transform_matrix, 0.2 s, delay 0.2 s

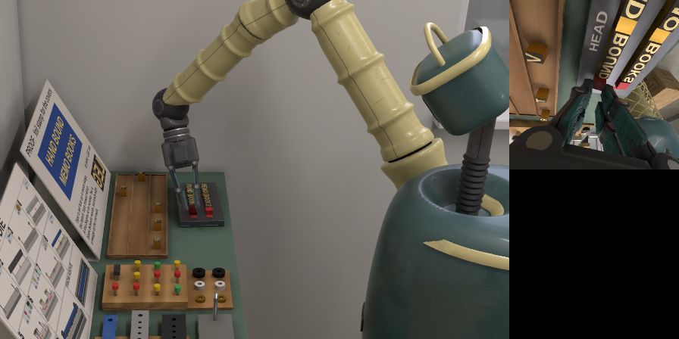R 630 -389 55, -33 39 -86, -92 -32 20, 16. Base. Camera 214 1326 997, 14 -89 -43, -98 -18 5
matrix: 0.199 -0.924 -0.326 0.630 -0.864 -0.323 0.387 -0.389 -0.463 0.204 -0.862 0.055; gripper: 0.016
base: 0.000 0.000 0.000

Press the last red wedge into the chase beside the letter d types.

matrix: 0.255 -0.941 -0.221 0.626 -0.845 -0.328 0.422 -0.390 -0.470 0.079 -0.879 0.050; gripper: 0.000
base: 0.000 0.000 -0.001
